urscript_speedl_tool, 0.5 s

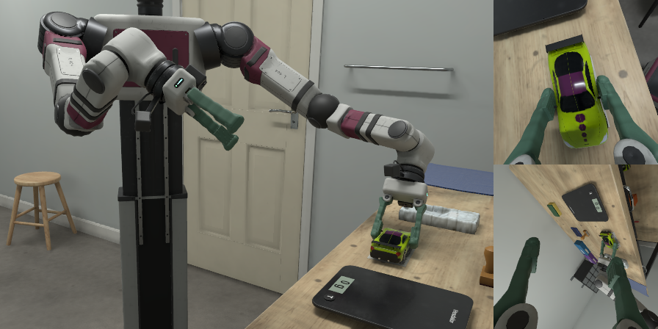R -23 125 742, 80 57 -19, -8 42 91, 100. L 316 363 907, -31 79 -54, -87 0 50, 61. Camera 1295, 1 23 97, 100 -2 0

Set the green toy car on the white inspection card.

speedl(in_tool([0.000, 0.000, 0.000, 0.00, 0.00, 0.00]), a=5) # right
rq_move(0) # right
speedl(in_tool([-0.008, -0.001, 0.010, 0.00, 0.00, 0.00]), a=5) # left
rq_move(122) # left
